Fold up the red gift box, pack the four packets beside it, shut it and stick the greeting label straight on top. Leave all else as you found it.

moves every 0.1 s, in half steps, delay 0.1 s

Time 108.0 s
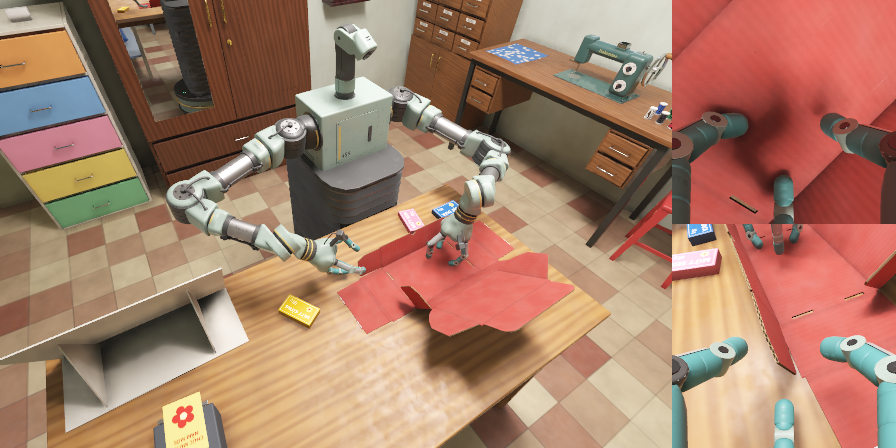C546 R518704410580557519487548413067t500459646i536521647m464521647e407659424 L586714427475596491409473469066t500541646i535479646m465479646e632667494

hold
Lm493490503
hold
Li507493502
hold
Lm492490502
R504500499
hold
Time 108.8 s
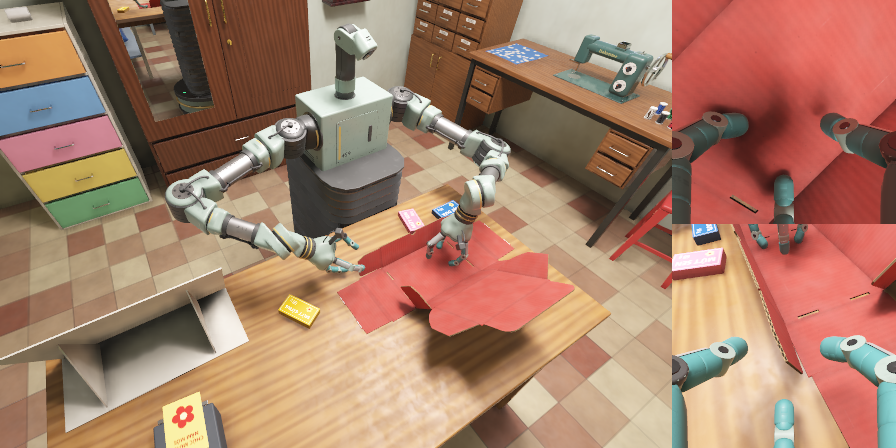C546 R517704411580557520487548413067t500459646i536521647m464521647e406658425 L586714427475596491409473469066t500541646i535479647m465480647e632667494

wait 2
Li508493502
hold
R505498503
R521494512500502502500
R544492521e525496476 Lm492490502
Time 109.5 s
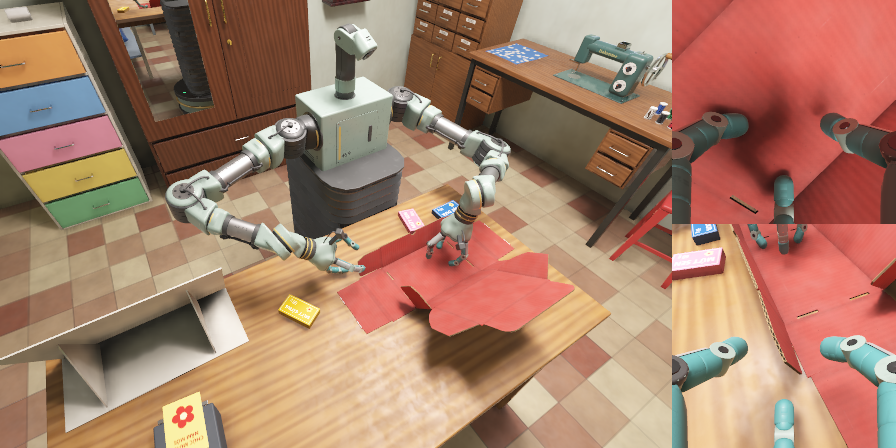C546 R518705411580557520487548413067t500459646i536521647m464521647e407659425 L586714427475596491409473469066t500541646i535479647m465479646e632667494

R565486514
R577482496500498500500 Li509494501m491490502
R581478467500496500500
R580476447500492500500
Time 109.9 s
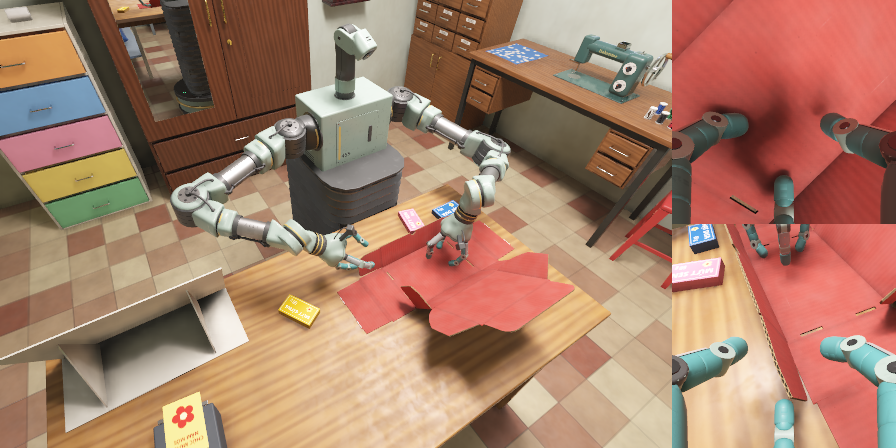C546 R526703413579558520487548413067t500459646i536521647m464521647e413658420 L586714427475596491409474469066t500541646i535479647m465479646e632667494

R584474448500490500500 Li509493502
R594476462500488500500
R601482491500486500500
R600490516498486500500e597496457
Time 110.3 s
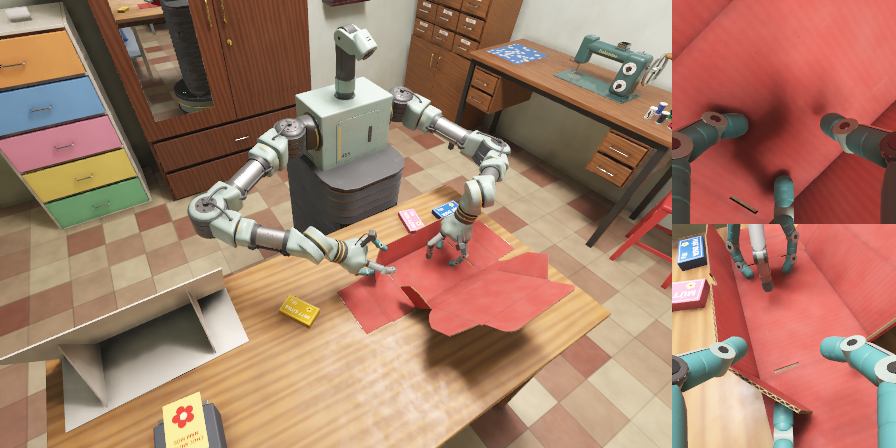C546 R539699406578558524491549413068t500459646i536521647m463521647e427659411 L586714427475596491409474469066t500541646i535479646m465479646e632667494

R588496543498488500500m502500499 Lm491489503
R571502559498490500500
R550506566500490500500m502499499 Li510493502
R534508560 Lm490489503
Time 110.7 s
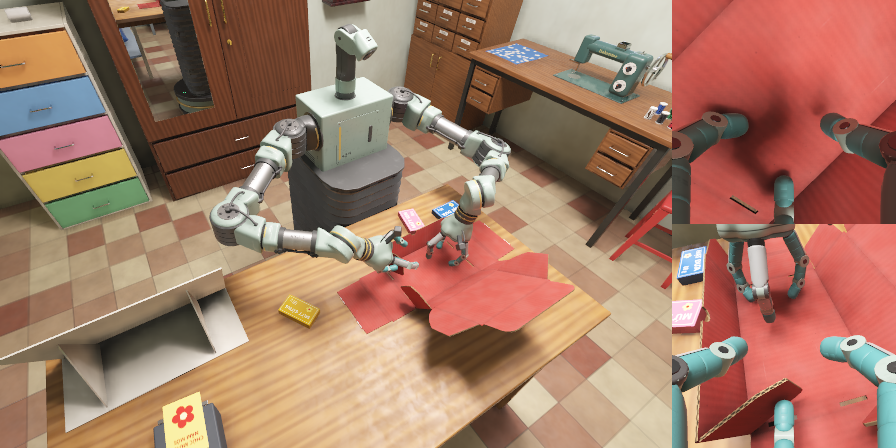C546 R554698410576558530498548412067t500459646i536521647m464521646e441658405 L586714427475596491409473469066t500541646i535479646m465480646e632667494

R520506541m501499500
R508502519
R494496483500502500500
R477490452500506500500m500499501
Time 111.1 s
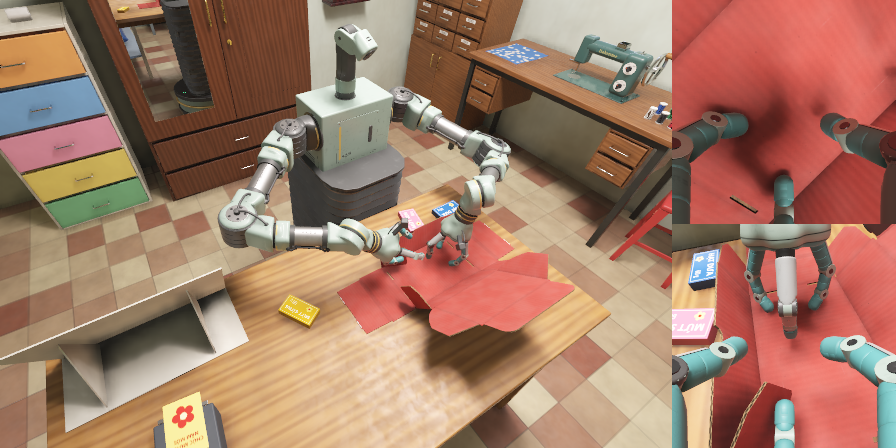C546 R559700418575558532500548412066t500459646i536521647m465521646e445659404 L586714427475596491409473469066t500541646i535479646m465480646e632667494

R442490425500510500500
R408490414500512500500m499500501 Lm489489503
R382494414497508505500m499500500 Li510493502
R374494416492496510500
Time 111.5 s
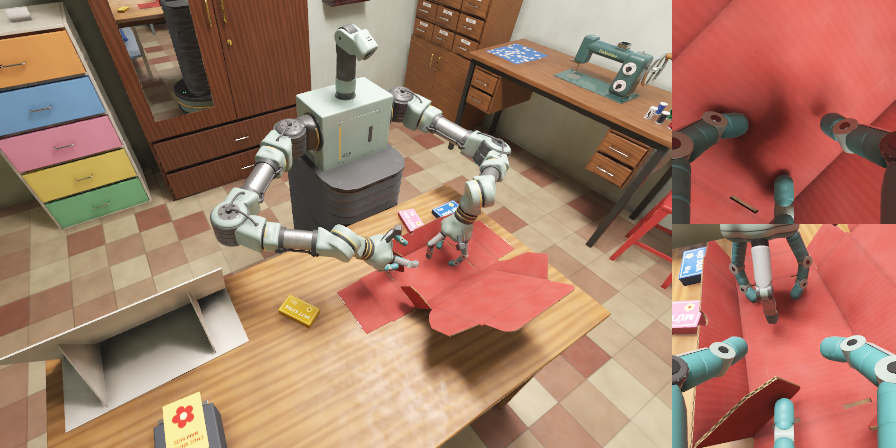C546 R551698408576558529497548412066t500459646i536521647m465520647e438659406 L586714427475596491409473469066t500541646i535479646m465480646e632667494

R388498413483480522500e472468511
R405498407477466532500
R416506404474460537500 Li510494502m488489502
R422514409475462534500
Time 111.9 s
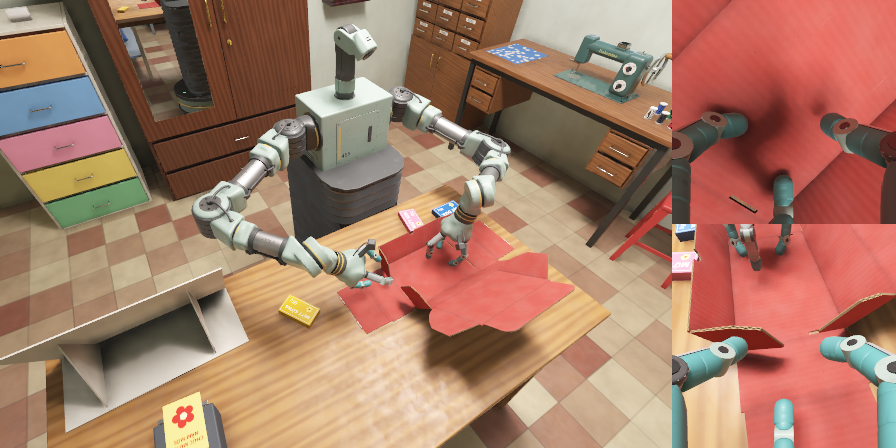C546 R531698393569567529499541409067t500459646i536521647m465520647e429656409 L586714427475596491409474469066t500541646i536479647m465479647e632667494

R428526426481472525500
R439534448 Li511493502
R463528472496494507500
Lm488488502
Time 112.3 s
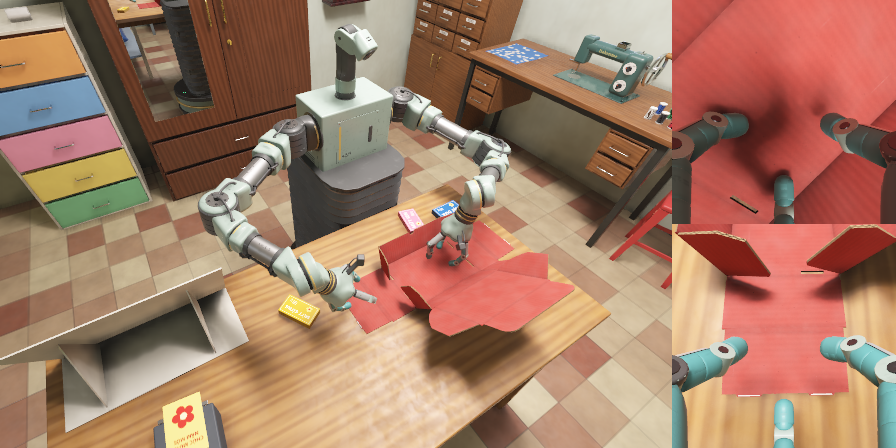C546 R518702380553579531510531405067t500459646i536521647m465520647e434652407 L586714426475596491409473469066t500541646i535479647m465480646e632667494

hold
R502498501 Li512493502
hold
hold
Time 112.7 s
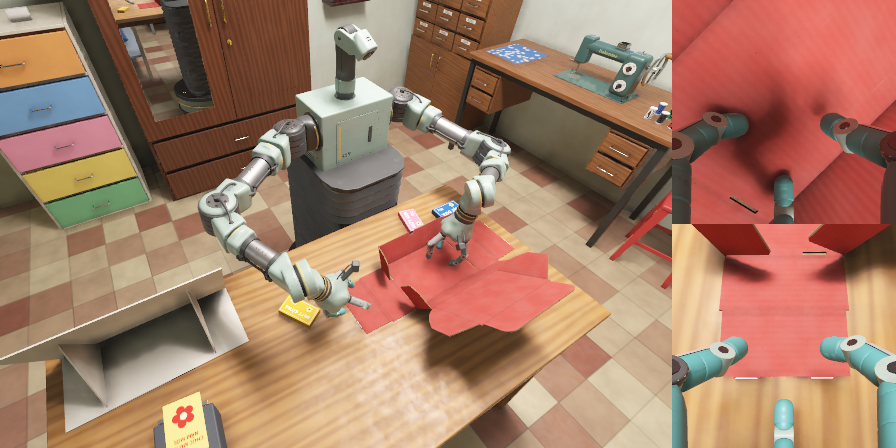C546 R516704378551580531510531405067t500459646i536521647m465520647e434652407 L586714426475596491409474469066t500541646i535479647m465479646e632667494

hold
R507510504 Lm487489502
R512522506 Li512494502
R516534509
R517536510 Li513494502
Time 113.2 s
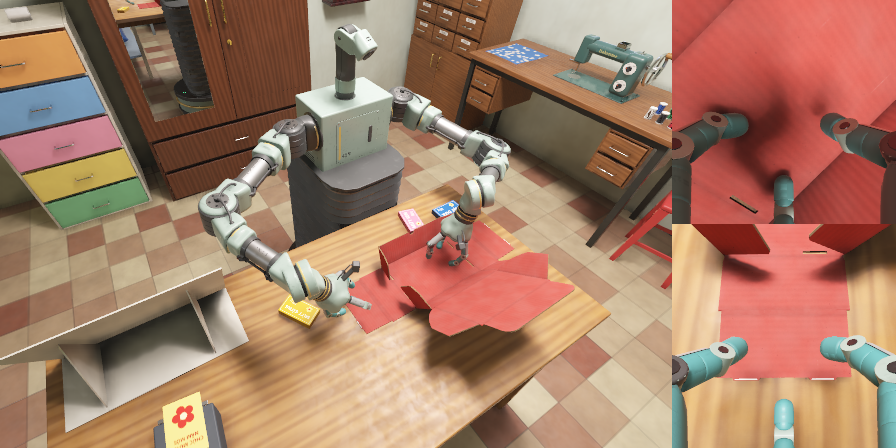C546 R517706379551580531510530405067t500459646i536521647m465520647e434653407 L586714426475596491409473469066t500541646i535479647m465479646e632667494

R519526512
R524514515
R526504515
R524502515
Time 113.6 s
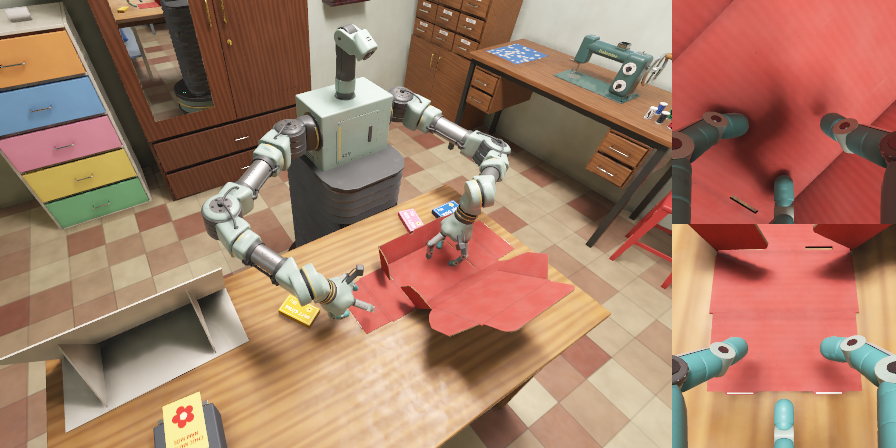C546 R519711380551580531510530405066t500459646i536521647m465520647e436655406 L586714427475596491409474469066t500541646i535479647m465479646e632667494

R517500510
Lm486488502
Li514494501
hold
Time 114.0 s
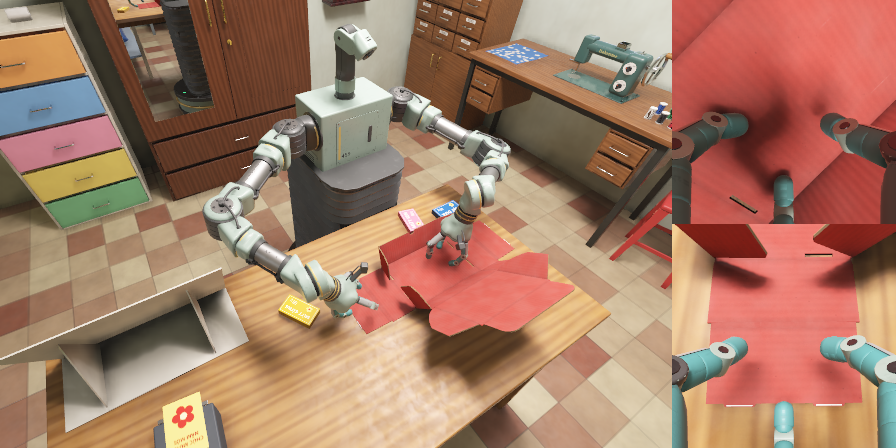C546 R521710382551581530510530405068t500459646i536521647m462522646e436655406 L586714427475596491409474469066t500541646i535479647m465479646e632667494

hold
R510496506m503498501
R512488507m504498501
R512478509
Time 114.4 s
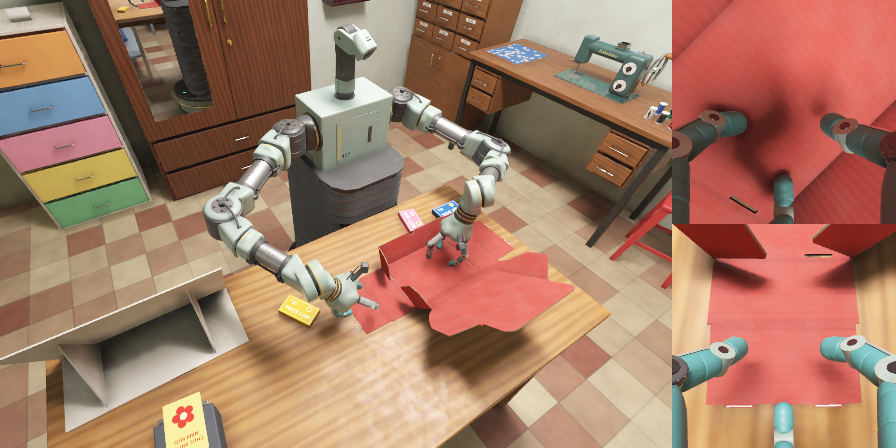C546 R522710382551581530509530405069t500459646i536521647m461522646e437655406 L586714426475596491409474469067t500541646i537479647m465479646e632667494

R512470509m507497500 Li511494502
R514464509m509495500
R517458510m512494499
R522458513m513493499 Lm486489502
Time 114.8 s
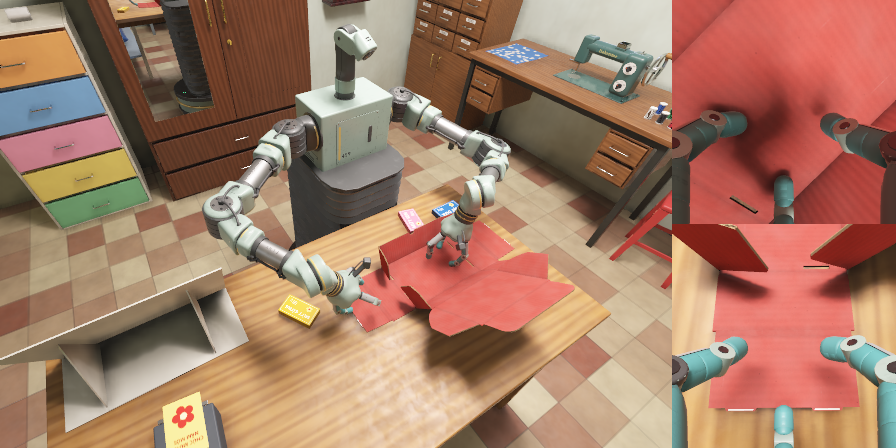C546 R523706382551581530509530405073t500459646i536521647m457525648e437653406 L586714426475596491409474469067t500541646i537479647m464479646e632667494

R522462515m515492498e509480496 Li511494502e499520504
R522472513m517491497
R514486509m519490497 Li510494502
R498498499503500497500m519490497
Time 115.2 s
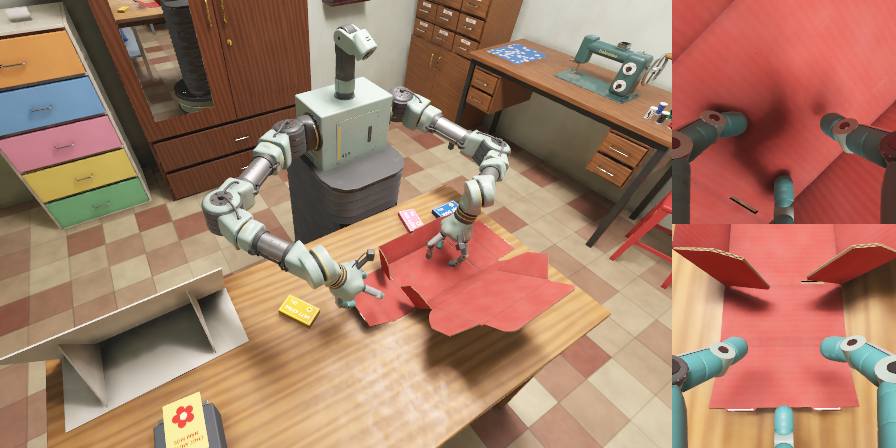C546 R524700383550581530509529405072t500459646i536521647m458524647e438650406 L586714426475596491409474469068t500541646i537479647m464479646e632667494

R481510490505502495500m519490497 Lm486489502
R474518484509510494500m518491497
R473522480514516491500
R479524480517520492500m508497498 Li510494501
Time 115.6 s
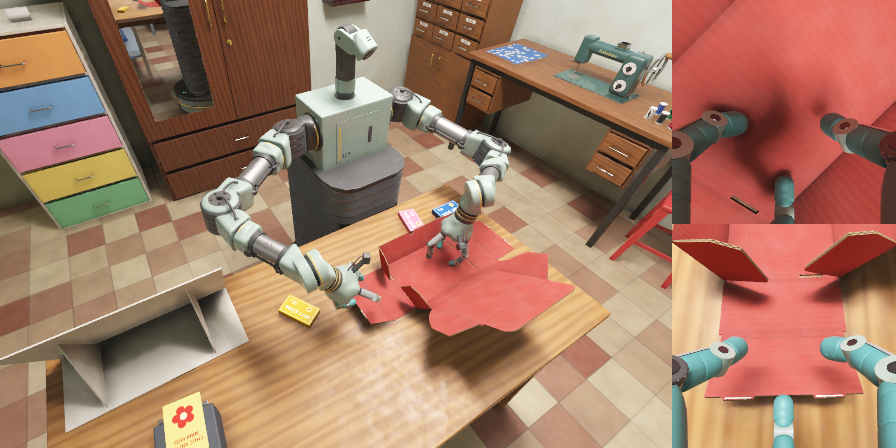C546 R522701381552580531507532405061t500459646i536521647m472516645e436650406 L587714426475596491409473469067t500541646i536480647m464480646e632667494

R483526481517522492500m504499499
R488526484517524494500m493504502
R491528486515524494500m489506503
R493526489516522496500m489506502
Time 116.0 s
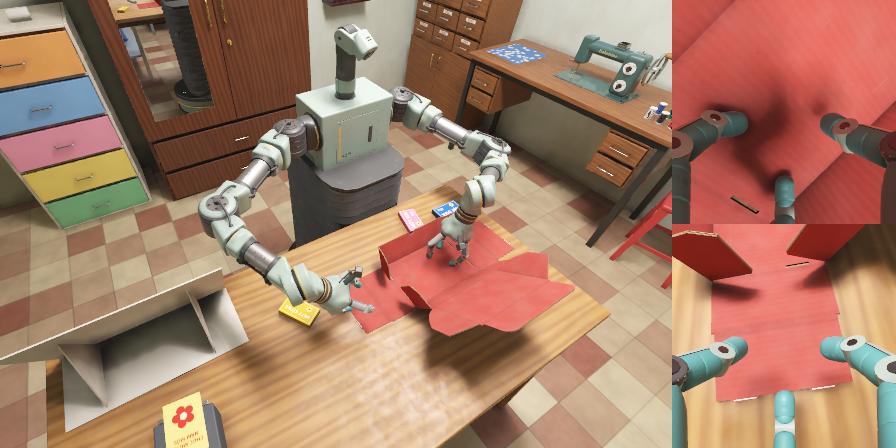C546 R519706378559574531497541409060t500459646i536521647m474516645e433654407 L587714426475596491409473469067t500541646i537480647m464480646e632667494

R496524491512520497500 Li509493501m486488502
R497516495510514498500
hold
Rm499500500 Li509493502m486487502
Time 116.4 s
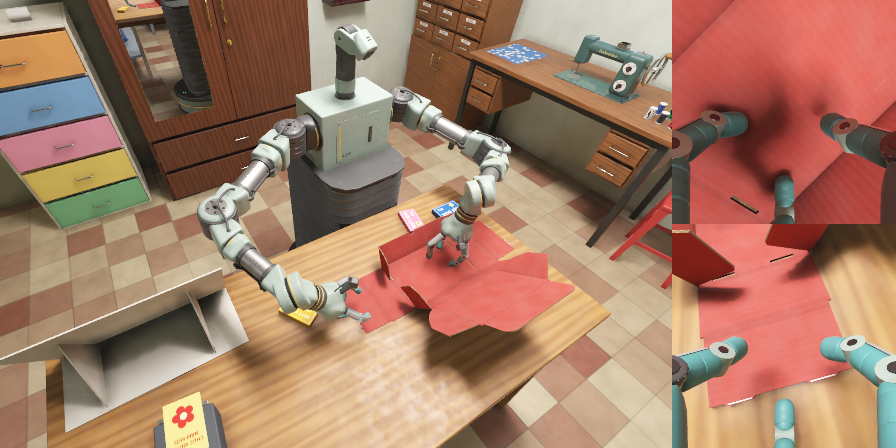C546 R518709376564571530488547413066t500459646i536521647m465521646e432657408 L587714426475596491409473469067t500541646i537480646m464480646e632667494

hold
Li508493502
hold
R502498501496496501500
R501496504493488504500
R501494506487482505500
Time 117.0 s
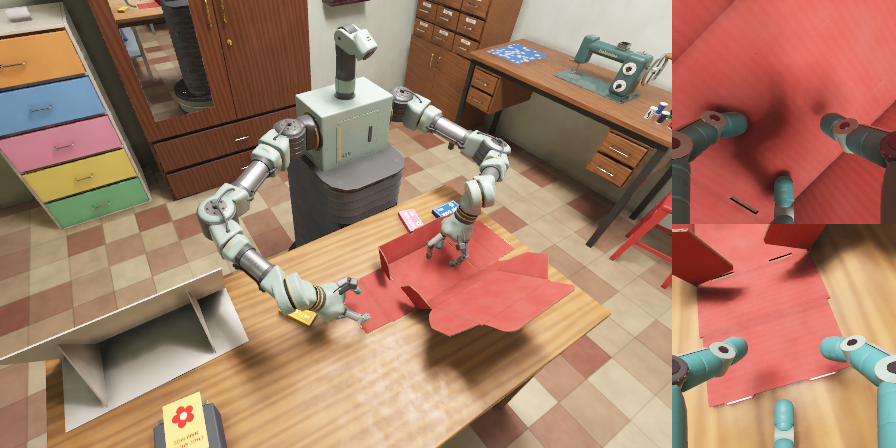C546 R518710376564571530489547412067t500459646i536521647m465521646e431658408 L586714426475596491409473469067t500541646i536479647m464479646e632667494

R500494508485478506500
R498494509483476506500
R498494509483476506500 Li508494502
R498494509483476506500
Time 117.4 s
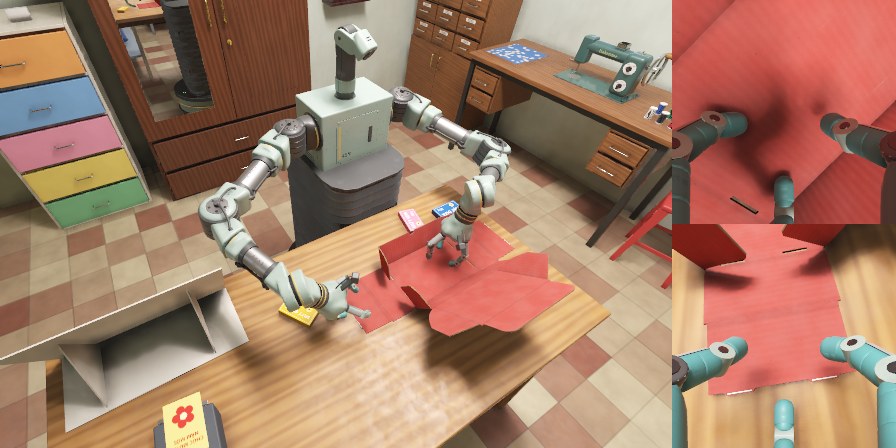C546 R517709377558575531499539408067t500459646i536521647m465521646e433656408 L586714426475596491409473469067t500541646i536479647m464479646e632667494

R500496508485478506500
R499496506487482505500 Lm487488502
R501496504
hold
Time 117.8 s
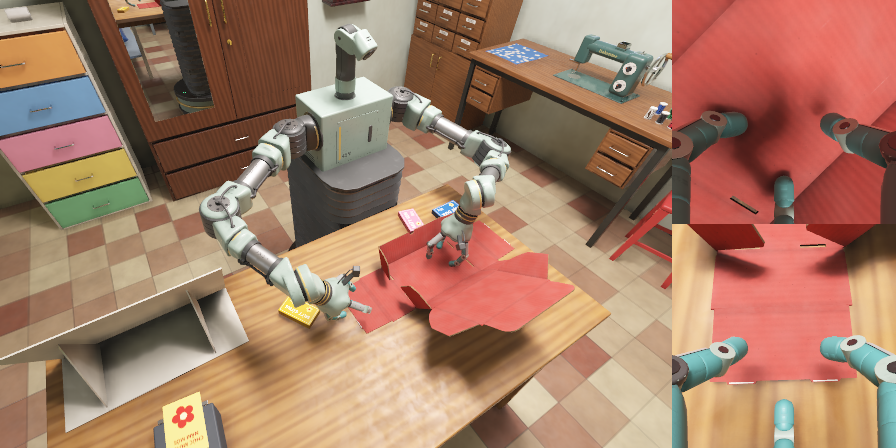C546 R517709378552580531509531405067t500459646i536521647m465521646e434654407 L586714426475596491409473469067t500541646i536479647m464479646e632667494

Li507494501
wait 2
R510506506
R517514510 Li507494502
R524516515
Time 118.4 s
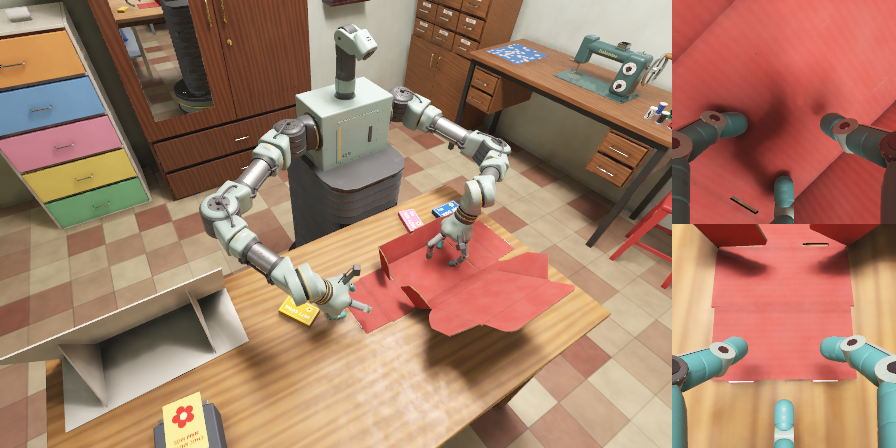C546 R517709379551580531510530405067t500459646i536521647m465521646e434654407 L586714426475596491409473469067t500541646i536479646m464479646e632667494

R526510516
R526502516
R524500515
R517500510 Li506494502m487488503
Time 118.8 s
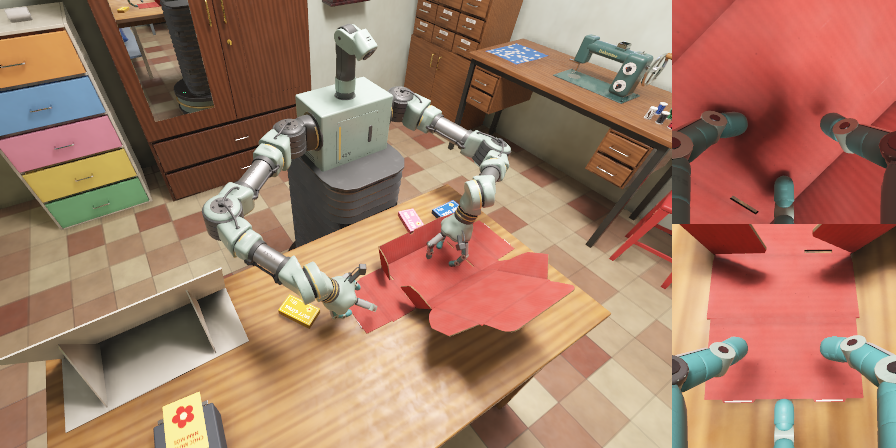C546 R521711381551580530509530405066t500459646i536521647m465520646e436655406 L586714426475596491409473469067t500541646i536479647m464479646e632667494

hold
Rm501499501
hold
Rm502499502 Li506495501m488488502
Rm503498502
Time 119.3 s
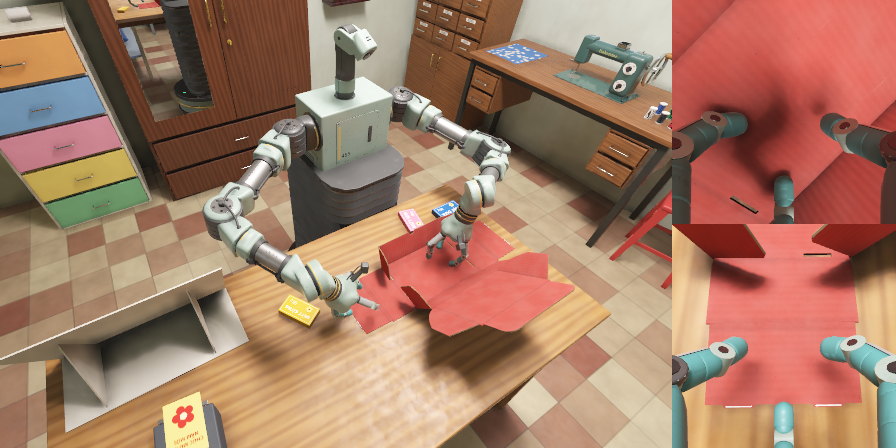C546 R522710381551581530509529405069t500459646i536521647m462522646e436655406 L586714426475596491409474469067t500541646i536479647m464479647e632667494

R508500506
R510494508m504498501
R512484509
R512476509m506497500
